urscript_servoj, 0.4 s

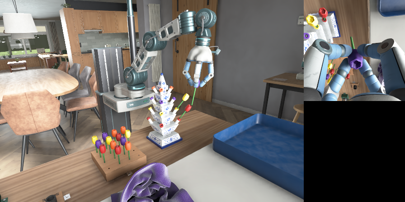R joints -1 -7 35 46 -16 105 76, 653 66 1106, -8 -8 -99, 61 -79 1, 20, tips 0 -19 156, 21 0 157, 0 20 156, -18 0 157. Torso joints 583. Base. Camera 1204 -551 1306, -78 53 -32, 58 82 -5
servoj([-0.0176, -0.1236, 0.6176, 0.8028, -0.2735, 1.8239, 1.3190])
rq_move(223)
set_thumb([0.000, -0.019, 0.156])
set_index([0.021, 0.000, 0.157])
set_middle([0.000, 0.020, 0.156])
set_ring([-0.018, 0.000, 0.157])
set_torso([0.583])
set_base([0.000, 0.000, 0.0000])

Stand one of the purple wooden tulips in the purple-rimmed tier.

servoj([-0.0508, -0.2374, 0.4789, 1.0229, -0.4554, 1.9241, 1.3720])
rq_move(246)
set_thumb([0.000, -0.003, 0.148])
set_index([-0.005, 0.000, 0.142])
set_middle([0.000, -0.003, 0.143])
set_ring([0.008, 0.000, 0.141])
set_base([0.000, 0.000, 0.0003])
